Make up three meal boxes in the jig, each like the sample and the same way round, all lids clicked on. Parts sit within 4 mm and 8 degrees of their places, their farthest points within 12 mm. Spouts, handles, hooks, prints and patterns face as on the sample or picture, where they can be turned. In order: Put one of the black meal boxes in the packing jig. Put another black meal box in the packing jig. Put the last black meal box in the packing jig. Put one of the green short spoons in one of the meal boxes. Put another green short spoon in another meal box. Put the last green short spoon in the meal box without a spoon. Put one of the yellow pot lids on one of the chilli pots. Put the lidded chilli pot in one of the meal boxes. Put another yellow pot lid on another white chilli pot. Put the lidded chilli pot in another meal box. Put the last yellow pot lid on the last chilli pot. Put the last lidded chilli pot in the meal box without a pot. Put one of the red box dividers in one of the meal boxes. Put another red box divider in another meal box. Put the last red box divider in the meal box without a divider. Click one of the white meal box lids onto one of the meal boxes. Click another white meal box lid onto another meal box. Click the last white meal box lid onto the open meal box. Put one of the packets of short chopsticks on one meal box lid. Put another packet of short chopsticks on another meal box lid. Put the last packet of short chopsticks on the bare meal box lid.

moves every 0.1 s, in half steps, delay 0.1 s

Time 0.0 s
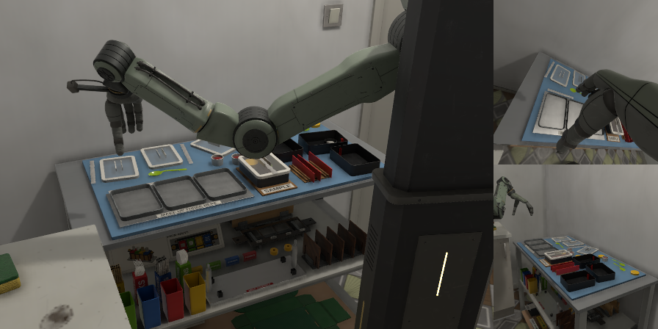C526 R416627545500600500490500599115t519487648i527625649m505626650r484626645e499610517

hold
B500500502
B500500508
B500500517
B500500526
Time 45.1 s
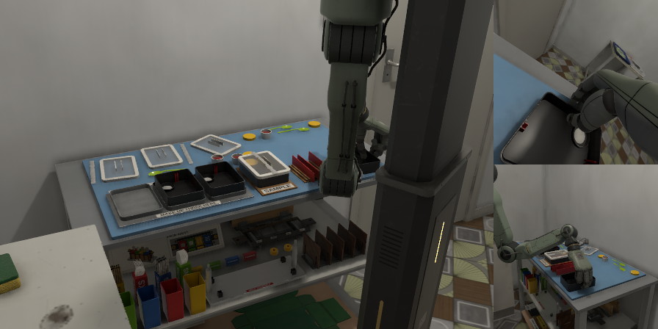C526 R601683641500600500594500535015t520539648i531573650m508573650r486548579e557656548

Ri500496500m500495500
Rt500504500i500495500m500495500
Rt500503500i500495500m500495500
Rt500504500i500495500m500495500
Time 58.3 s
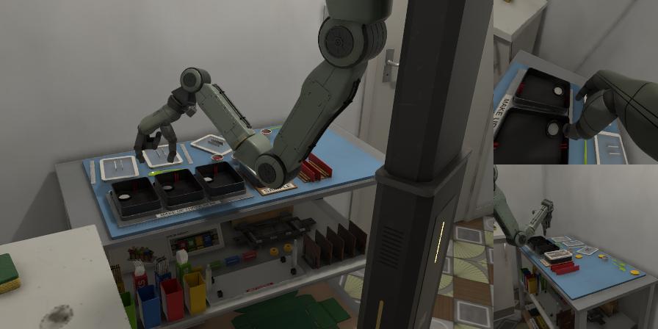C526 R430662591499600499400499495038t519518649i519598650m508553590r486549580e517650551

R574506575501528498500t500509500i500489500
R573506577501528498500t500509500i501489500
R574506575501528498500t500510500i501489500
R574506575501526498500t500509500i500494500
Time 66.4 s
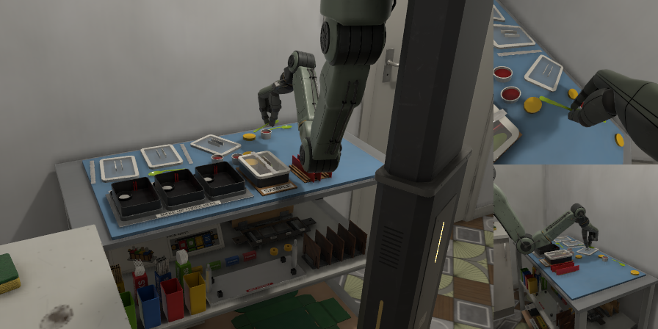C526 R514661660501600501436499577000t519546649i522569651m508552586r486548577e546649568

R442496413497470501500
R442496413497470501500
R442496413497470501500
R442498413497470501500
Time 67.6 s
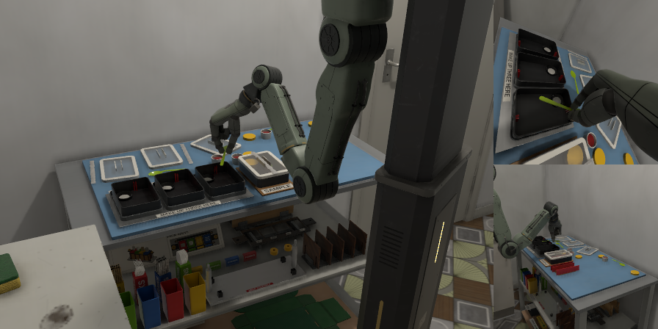C526 R478664605501600501403501524000t519546649i522569651m508552586r486548577e541657543

R493544489
R499526497
R500508500
hold
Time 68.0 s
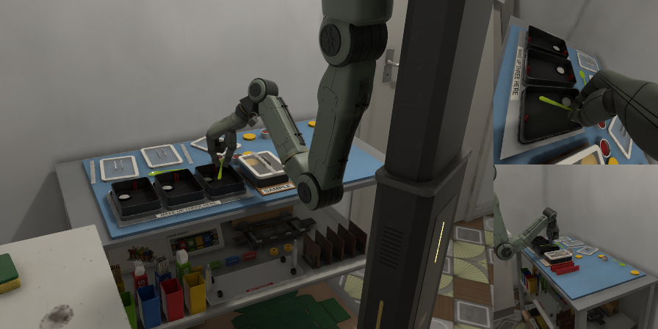C526 R476672602500600500402500521000t519546649i522569651m508552586r486548577e543658537

hold
R499508502499508502500
R501518503499516502500
R502524501498514499500
R500526500498508499500
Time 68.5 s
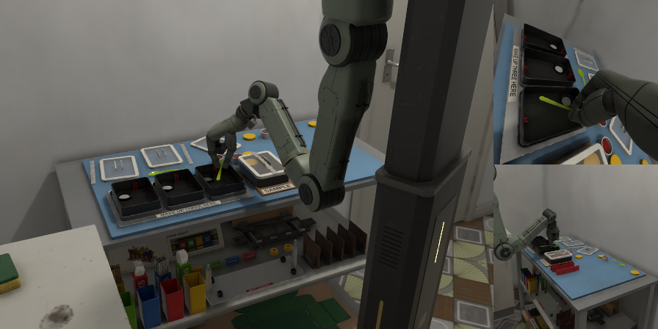C526 R476674603500600499404500526000t519546649i522569651m508552586r486548577e544659535

R500528500
R500530500
R500528500
R500524500
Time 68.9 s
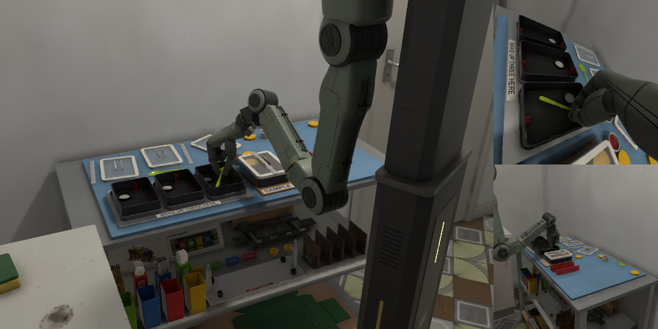C526 R476681603500600498404501530000t519546649i522569651m508552586r486548577e546659532

R501514498
hold
hold
Rt501501500i500498500
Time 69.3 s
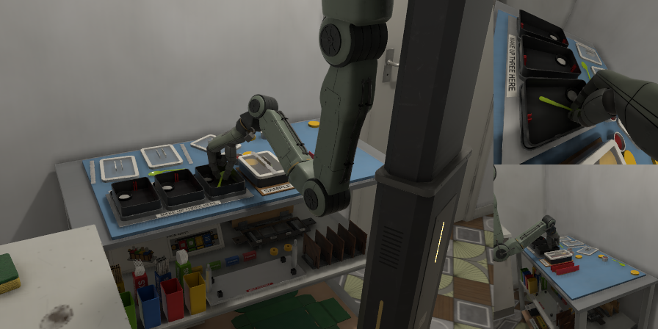C526 R476683603500600498405500530000t519546649i522568651m508552586r486548577e546659531

Rt500499500i500499500
Ri500501500
hold
Rt500499500i500502500
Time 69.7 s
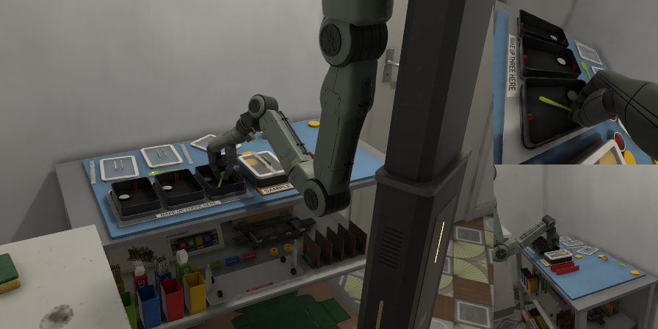C526 R476683602500600499404500530000t519545649i522568651m508552586r486548577e546659531

Ri500502500
Rt500495500i499506500
Rt500495499i499507499m500500502r500500501
Rr500500502
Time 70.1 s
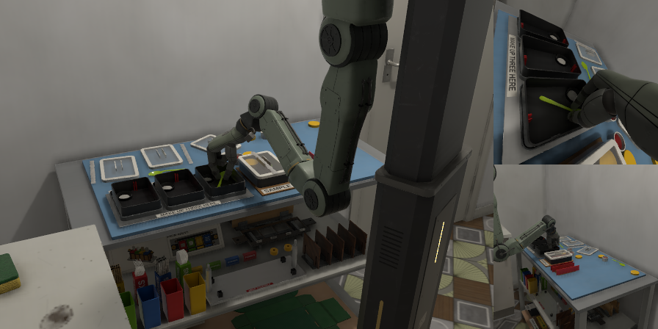C526 R477683602500600499404500530000t519543649i522570651m508552586r486548577e546659531

Rm500500502
Ri500499500m500500501r500500502
Rt500501500i499501500m500500501
Ri499500500m500500499r500500499
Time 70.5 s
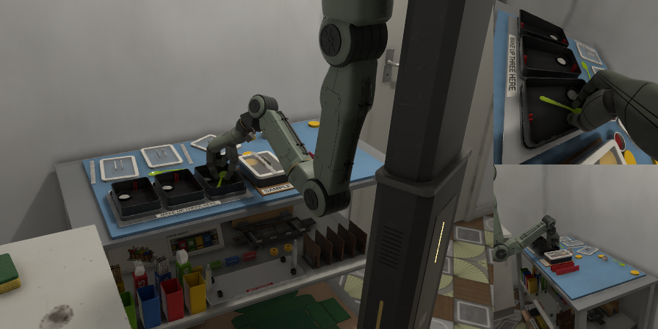C526 R477683602500600498404501530005t519540648i521575650m508553589r486548579e546659531

Rt500502500m500500498
Ri500499500r500500498
R498492499502500501500t500499500i500498500m500500502r500500501
R497476498501498503500t500501500m500500502
R488472489502492508500t501505499i501495499m500500499r500500499
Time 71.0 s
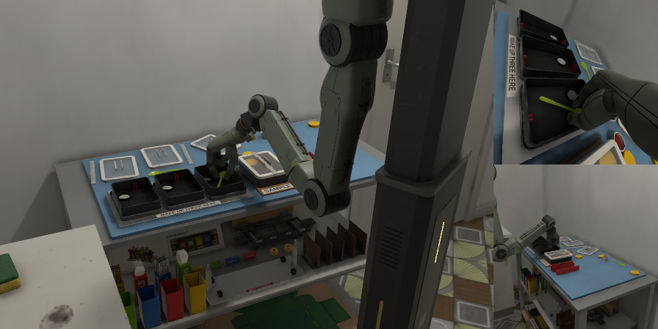C526 R476682602500600499404500530003t519541648i521575650m508552588r486548578e546659531

R476482474505484515500t500502500i500498500m500500501r500500501
R469496466505480519500t500502501i500497501m500500501
R471504467505480519500i500498501
R479512476503486515500t500499500i500498500
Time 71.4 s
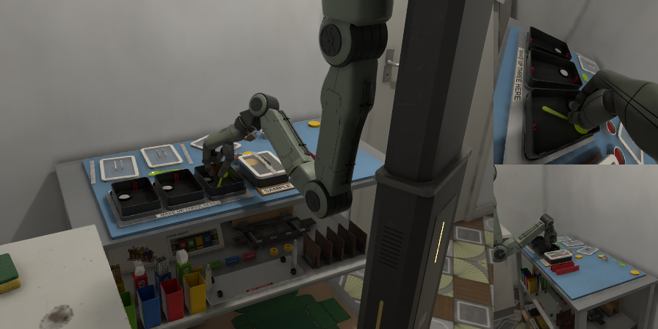C526 R471679598490600501402490519000t520544648i521572650m508552589r486548579e547659528

R491522488500494507500t500506498i501494498m500500499r500500499
R503520495t500501500i500498500m499500500r501500500
R514510496500498500500r500500501
R521502496499500497500r500500501
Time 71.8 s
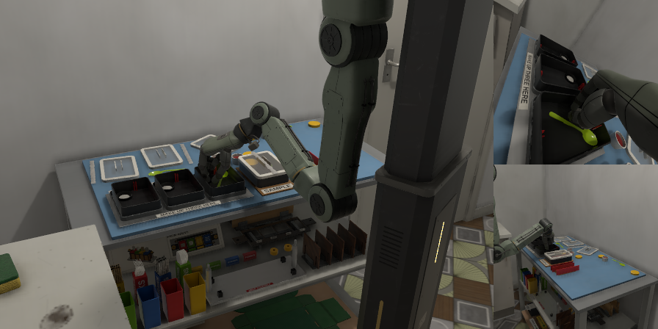C526 R469682594484599502402483513000t520547648i522567649m508553589r487548579e550660525

R523500497500500493500
R523500497500500493500m501500500
R522500499500500493500
R520500498500500493500
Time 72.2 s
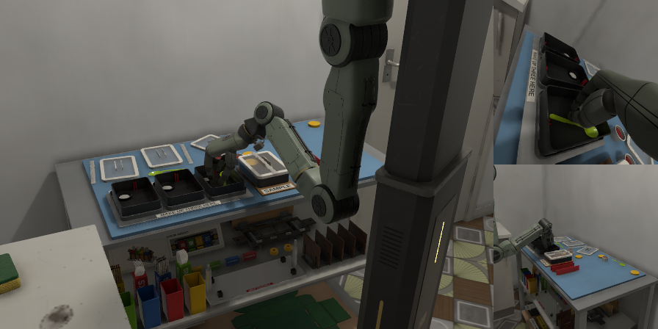C526 R474682594487599502402487513000t520545649i522568650m507552590r487548580e551660523

R518500501499500495500
R516500500499500495500
R515500502499500495500
R508494502
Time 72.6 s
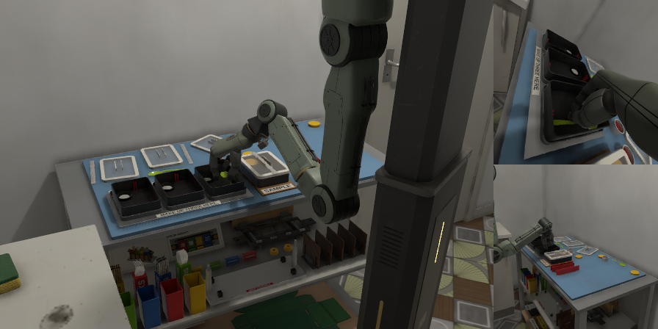C526 R478682593492600501401492513000t520545649i522568650m508553590r487548580e551660523

R500482504
R492480514
R484490528
R481498537
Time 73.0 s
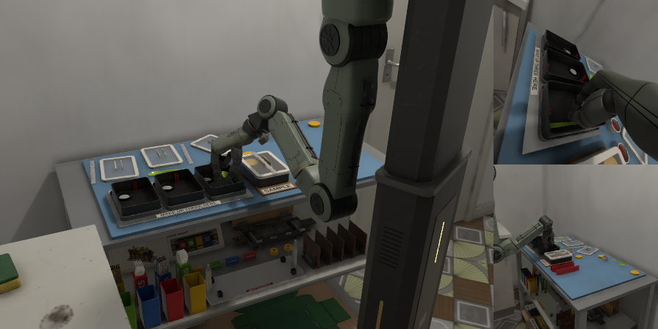C526 R478679596493600501401493513000t520545649i522568650m508553590r487548580e548660528

R480500542501500503500
R481500540
R484502535
R489504526
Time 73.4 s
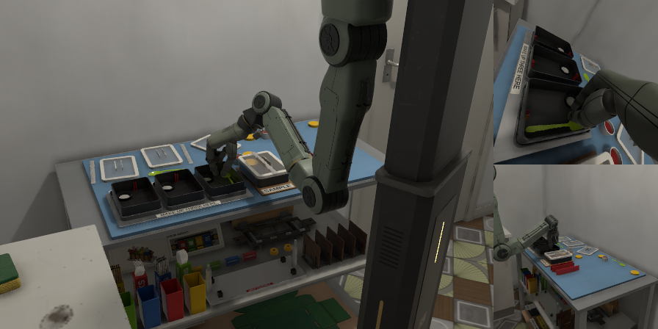C526 R474680603492600501401492512000t520545649i522568650m508553590r487548580e545659534

R495508513
R499508502
hold
R501496498
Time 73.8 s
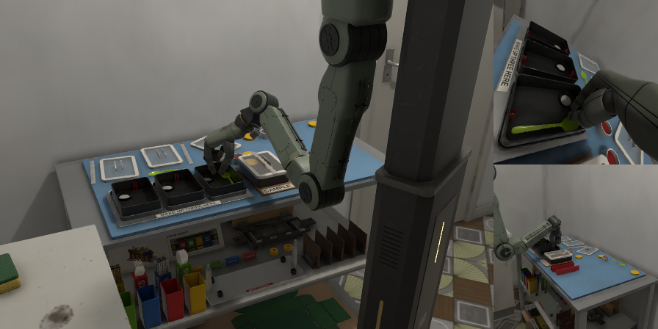C526 R472681607492600501401492513000t520545649i522568650m508553590r487548580e544658537

R500486500
R499478502
R500472500
R500470500
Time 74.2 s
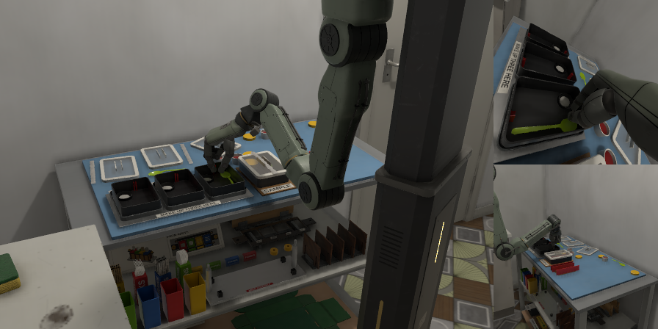C526 R472678607492600501401491513000t520545649i522568650m508553590r487548580e543658538

R500468500
R500476500
R500490500
hold
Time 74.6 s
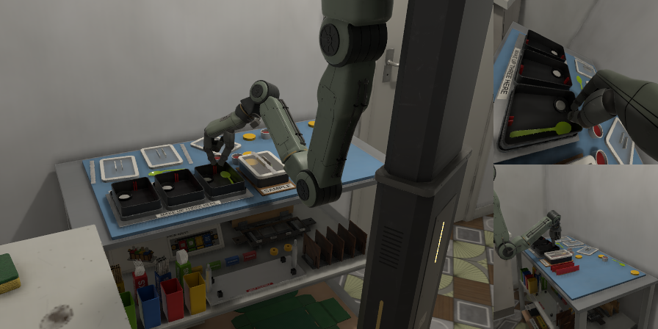C526 R473672607491600501401491513000t520545649i522568650m508553590r487548580e542658540

hold
R500480500
R502458504
R511446520500506500500
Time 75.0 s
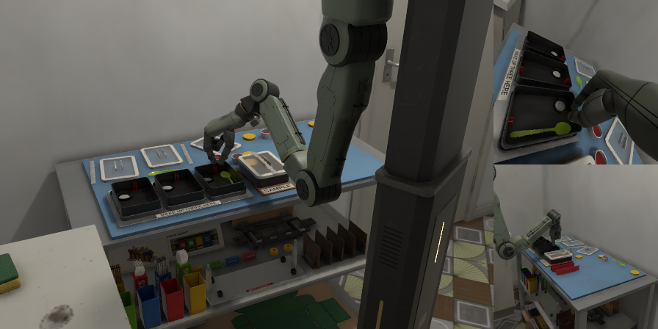C526 R473670607492600501401491513000t520545649i522568650m508553590r487548580e542658541

R521448540500514500500t500499500i500501500
R534470566499520497500t500495500i500504500
R544496583499526497500t500493500i499507500
R549508591499530497500
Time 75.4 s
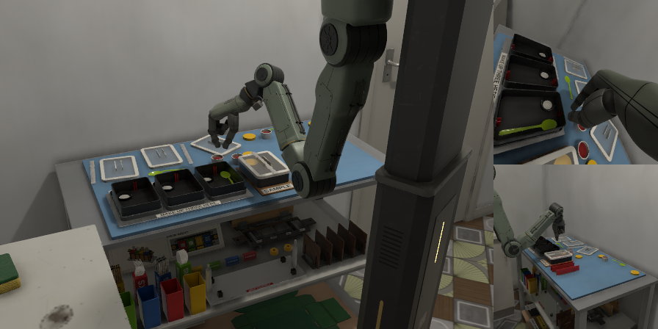C526 R477660616492600502403492522000t520544649i522569650m508553590r487548580e540656549

R550510594499530497500
R548510593501530498500
R549510591501530498500
R549510591499530497500
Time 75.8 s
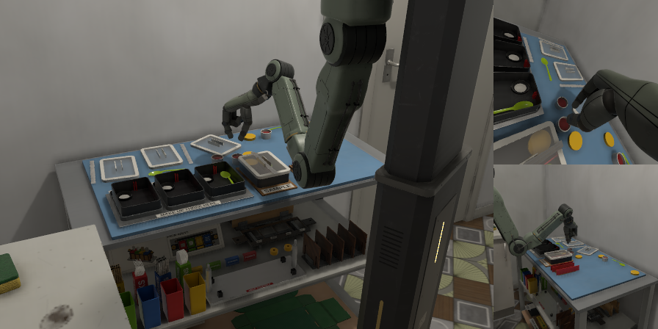C526 R488662636494600502410494543006t519538649i521575650m508553590r487548580e541653557

R548510593500530496500
R548512593502530497500
R549512591501530498500
R549510591501530498500
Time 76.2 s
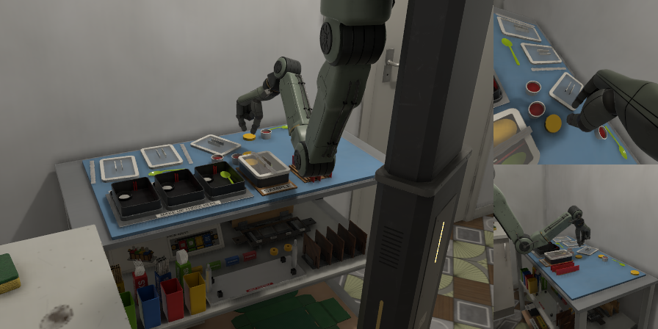C526 R499665656496600502422496562006t519538649i521575650m508553590r487548580e543650566

R550508594502530497500
R548510593502530497500
R548510593501530498500
R548510593501530498500
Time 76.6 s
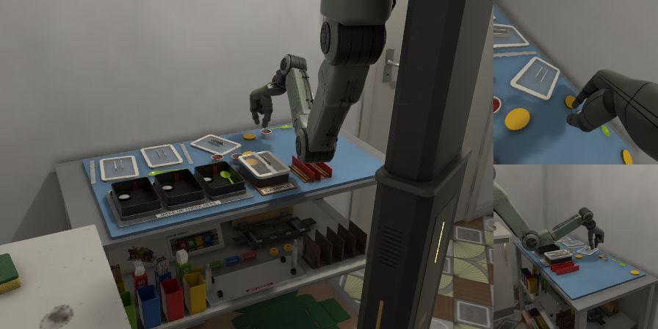C526 R511667679498600501440498580006t519538649i521575650m508553590r487548580e544642580

R548510593501530498500
R549510591501528498500
R549510591501528498500
R547516587501528498500
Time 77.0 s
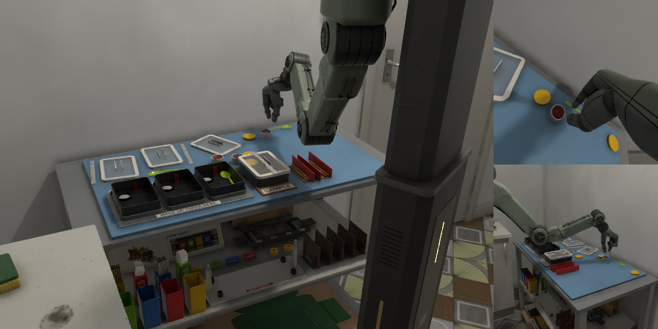C526 R522669699499600500459500591006t519538649i521575650m508553590r487548580e546632592

R538520578501526498500
R525526552501518498500
R514530527504510498500
R504522509
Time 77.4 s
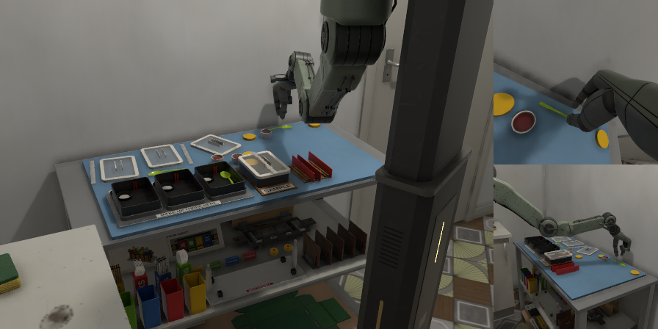C526 R530673713499600499473501596006t519538649i521575650m508553590r487548580e547624600

hold
hold
R500500500500500500500
hold
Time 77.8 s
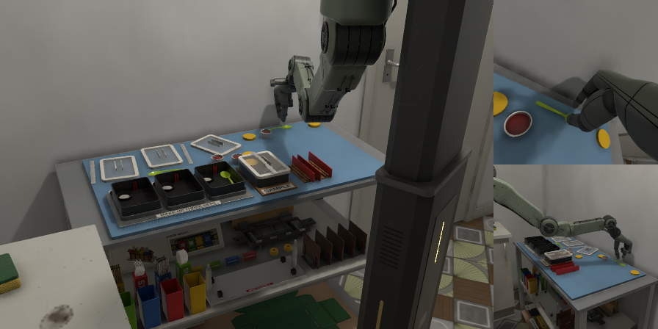C526 R530676714500600500475500597006t519538649i521575650m508553590r487548580e547624600

hold
R498514499
R498528499
R500534500
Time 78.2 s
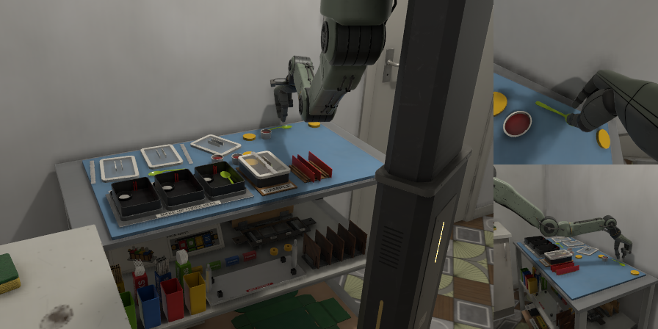C526 R530677714500600500475500597006t519538649i521575650m508553590r487548580e547624600

R499530502
R500528500
R500524500
R501514498
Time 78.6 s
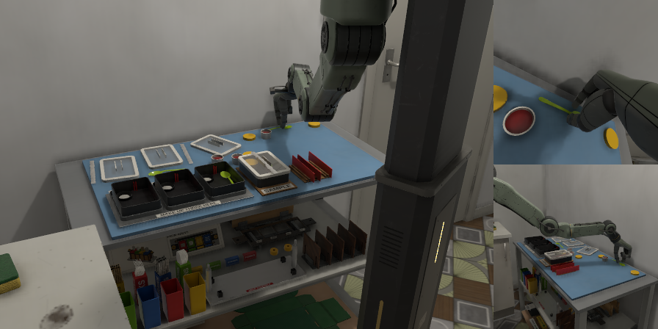C526 R530684714500600500475500597006t519538649i521575650m508553590r487548580e547624600

hold
hold
R500502500t500503500i500497500
Rt500506500i501494500
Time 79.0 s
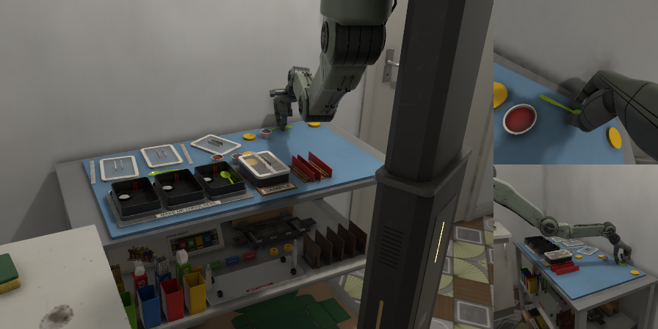C526 R530686714500600500475500597007t519538649i521575650m508553590r487548580e547624600

Rt500506500i501494500
Rt500506500i501492500
Rt500505500i501492500
Rt500505500i501491499
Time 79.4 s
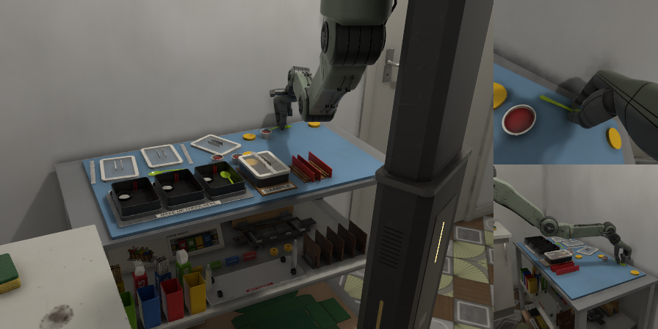C526 R530686714500600500475500597000t520545649i521570652m508553590r487548580e547624600

hold
Rt500502499m500500499r500500498
Rm500500498
Rm500500497r500500497
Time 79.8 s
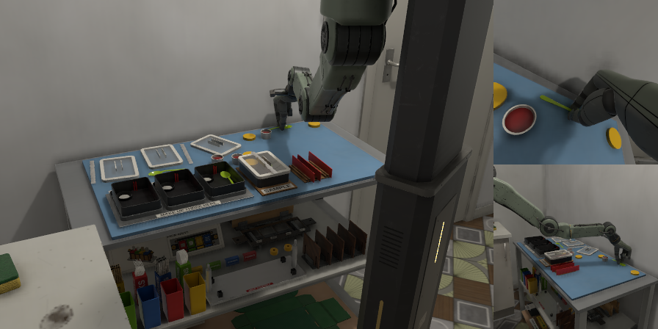C526 R530686714500600500475500597000t519545650i522566651m508553589r487548579e547624600

hold
R499500497
R499494497
R500488500
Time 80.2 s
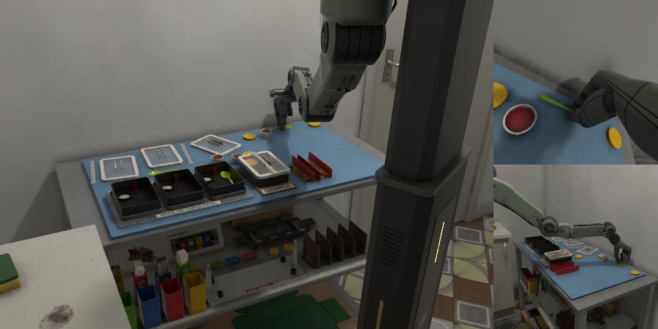C526 R530685714500600500475500597000t519544649i522566651m508553587r487548577e547624600

R499482502
R499480502
R500478500
R500478500
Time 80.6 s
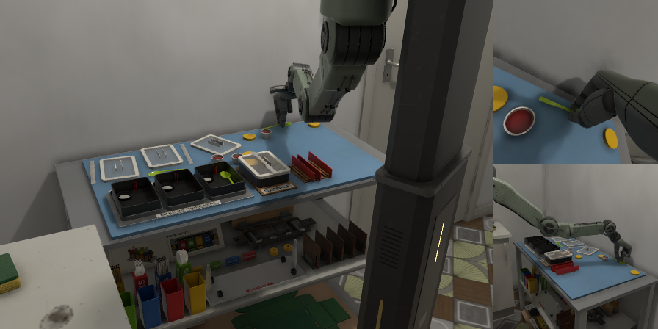C526 R530682714500600500475500597000t519544649i522565651m508553587r487548577e547624600

R500486500
hold
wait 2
R500494500e500494500
R500482500e500484500
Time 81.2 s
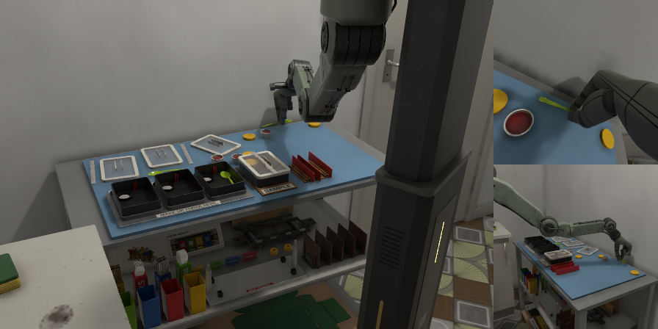C526 R530680714500600500475500597000t519544649i522565651m508553587r487548577e547624600

R500470500e500470500
R501462498e500462500
R501454498e500458500
R500448500e500458500
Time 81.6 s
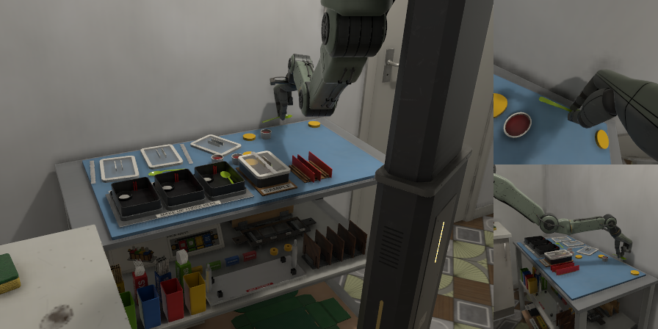C526 R530672714500600500475500597000t519544649i522565651m508553587r487548577e547616600

R500452500e499458502
R500458500e500458500
R500462500e500458500
R500460500e500460500
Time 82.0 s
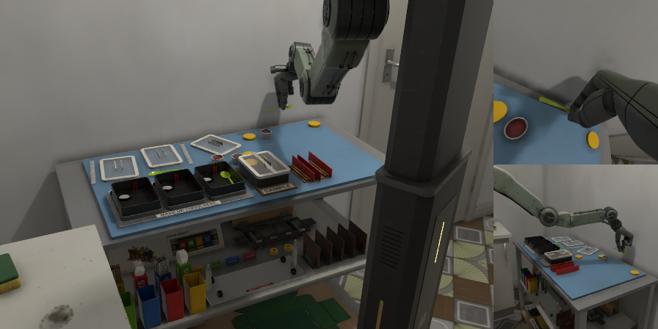C526 R530663714500600500475500597000t519544649i522565651m508553587r487548577e547609600

R500458500e500460500
R500460500e500460500
R498460499e500460500
R498460499e500460500
